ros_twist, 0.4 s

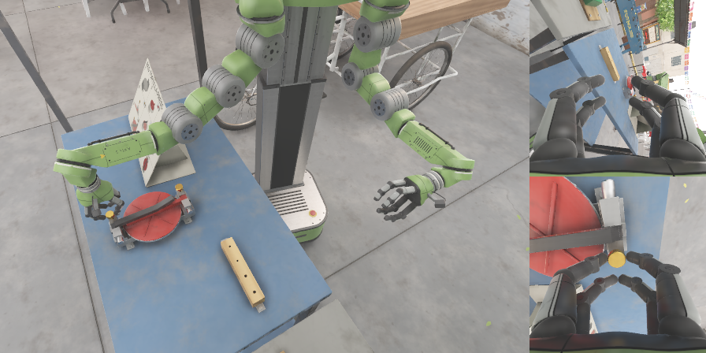R 322 -749 900, -7 -1 -100, 15 -99 0, 25, tips 17 -21 147, 18 20 147, -18 8 143, -18 -8 143. L 576 57 1011, 15 -95 -28, -30 -31 90, 36, tips 18 26 147, 18 -26 147, -18 -26 147, -18 26 147. Base. Camera 949 -435 1768, -59 19 -79, 26 97 4

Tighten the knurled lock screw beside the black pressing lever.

right_twist: {linear: {x: -0.003, y: 0.001, z: 0.000}, angular: {x: 0.00, y: 0.00, z: 0.00}}
right_gripper: {position: 0.034}
right_thumb: {thumb_x: 0.003, thumb_y: -0.004, thumb_z: 0.000}
right_index: {index_x: 0.000, index_y: 0.005, index_z: 0.000}
right_middle: {middle_x: 0.000, middle_y: 0.029, middle_z: 0.008}
right_ring: {ring_x: 0.000, ring_y: -0.029, ring_z: 0.008}
left_twist: {linear: {x: 0.000, y: 0.000, z: 0.000}, angular: {x: 0.00, y: 0.00, z: 0.00}}
left_gripper: {position: 0.036}
left_thumb: {thumb_x: 0.000, thumb_y: 0.000, thumb_z: 0.000}
left_index: {index_x: 0.000, index_y: 0.000, index_z: 0.000}
left_middle: {middle_x: 0.000, middle_y: 0.000, middle_z: 0.000}
left_ring: {ring_x: 0.000, ring_y: 0.000, ring_z: 0.000}
cmd_vel: {linear: {x: 0.000, y: 0.000}, angular: {z: 0.000}}
